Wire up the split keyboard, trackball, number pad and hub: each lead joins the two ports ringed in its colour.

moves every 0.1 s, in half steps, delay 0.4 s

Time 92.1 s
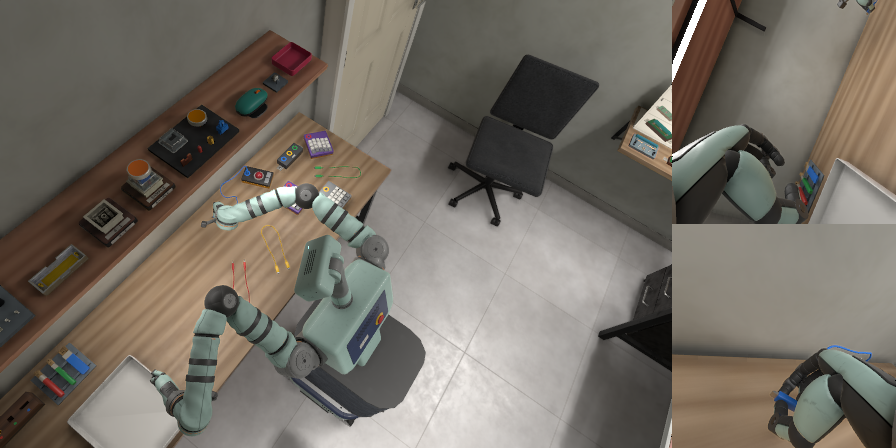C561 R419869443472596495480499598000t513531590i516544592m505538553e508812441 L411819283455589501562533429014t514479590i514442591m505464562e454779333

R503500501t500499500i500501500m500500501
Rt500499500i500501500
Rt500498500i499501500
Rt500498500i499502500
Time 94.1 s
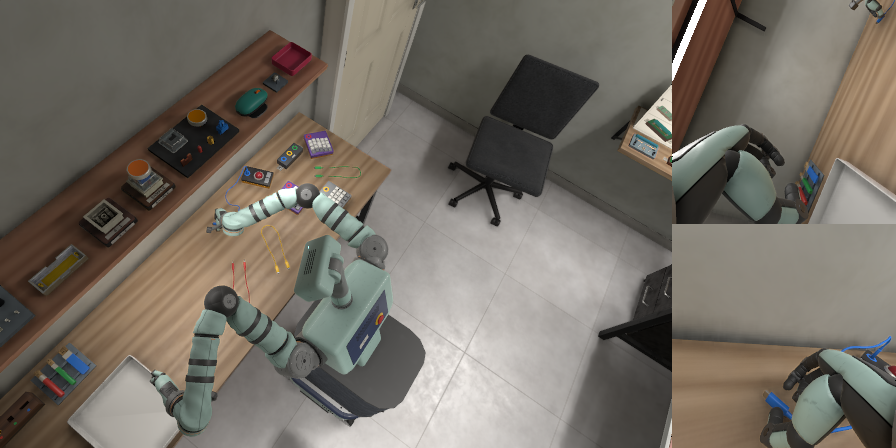C561 R421876442463592491476500597014t514521590i514558592m505536562e511815446 L411819283455589501562533429014t514479590i514442591m505464562e454779333

R531488504490486525500
R525490503492490521500
R518492503495492515500
R510496501
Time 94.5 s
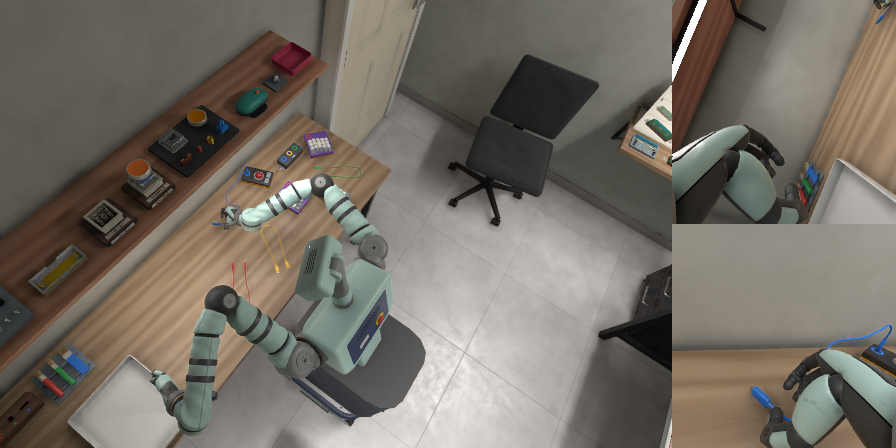C561 R427873443446582480467501594014t514521590i514558592m505536562e524817459 L411819283455589501562533429014t514479590i514442591m505464562e453778333

R504496500499498503500
hold
hold
R502500492499508503500e477458482
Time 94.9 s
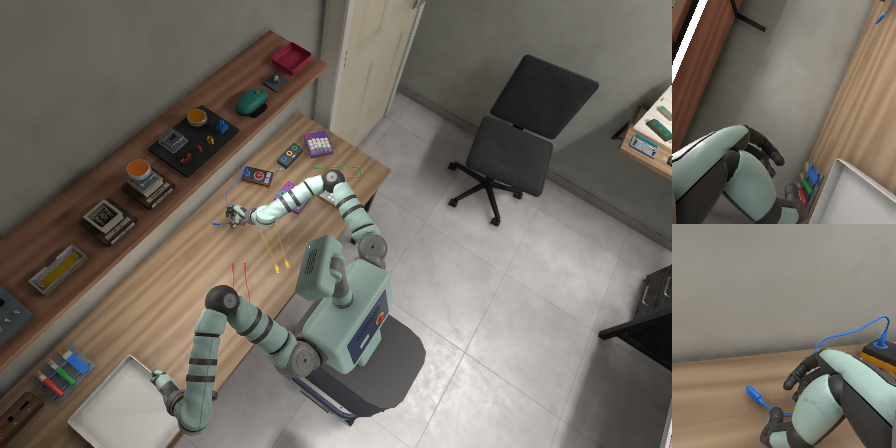C561 R432871443436572471459500591014t514521590i514558592m505536562e534821466 L412819283455589501562533429014t514479590i514442591m505464562e453778333

R500506481497514507500e442390442
R502504485497518507500e426360405
R506494499499522506500e425372377 Le499504506
R507494500499528510500e438424393
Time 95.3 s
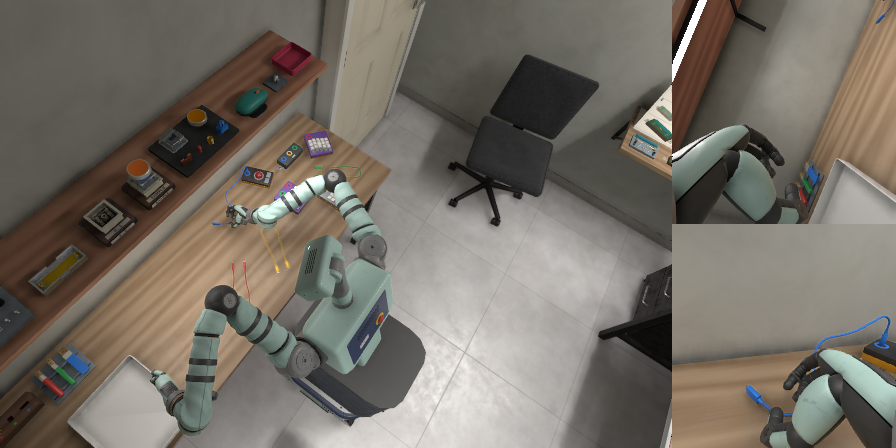C561 R432871443436571471458500591014t514521590i514558592m505536562e535821467 L411819283455589501562533429014t514479590i514442591m505464562e453778333

R507498496499534513500
R505506490497536514500
R503506486497534514500
R504502491498520508500
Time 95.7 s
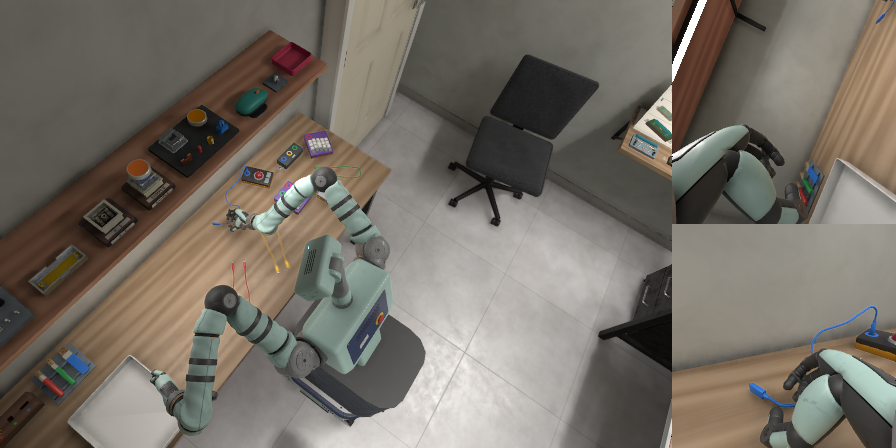C561 R432873441429566477469500595014t514521590i514558592m505536562e521795449 L411819283455589501562533429014t514479590i514442591m505464562e454779333

hold
hold
R503498501
hold
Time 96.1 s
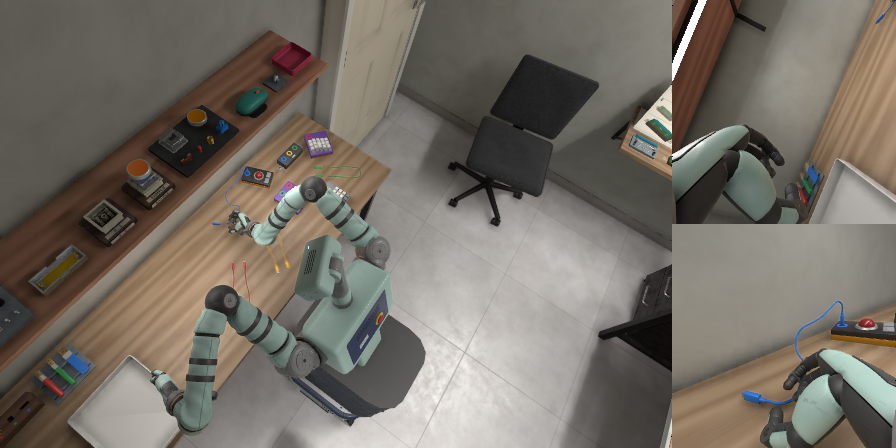C561 R432873440419558495494500600014t514521590i514558592m505536562e513794437 L411819283455589501562532429014t514479590i514442591m505464562e454779333

hold
hold
R501498502
hold
hold
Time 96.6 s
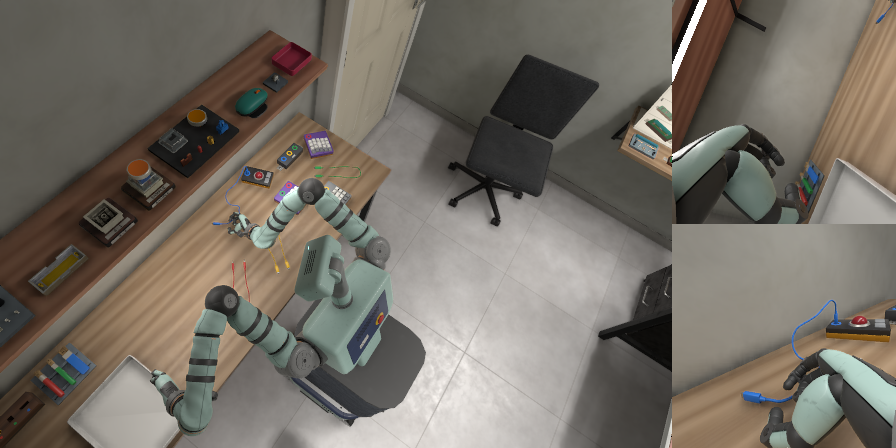C561 R432873439418557497497500600014t514521590i514558592m505536562e512794436 L411819283455589501562533429014t514479590i514442591m505464562e454779333

Ri500499500
R490500504t500501500
R475502506t501505499i501495498m500500499
R468506509t500502500i500499500m500500501
R463508509t501505498i501495498m500500499
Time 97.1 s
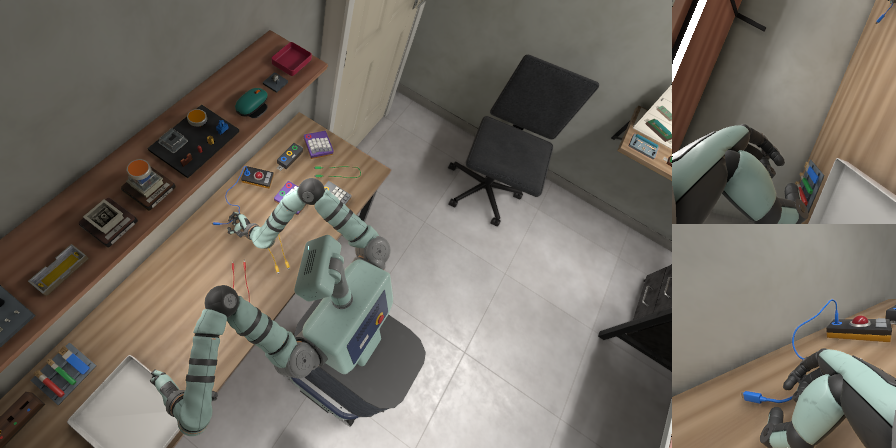C561 R432873439418557497497500600014t514521590i514558592m505536562e512794436 L411819283455589501562533429014t514479590i514442591m505464562e454779333

R463512509t500500501i500500501m500500501
R468514509t500501500i500497500m499500500
R480516506t501505498i501494498m500500498
R492512503t500499500i500501500m500500501
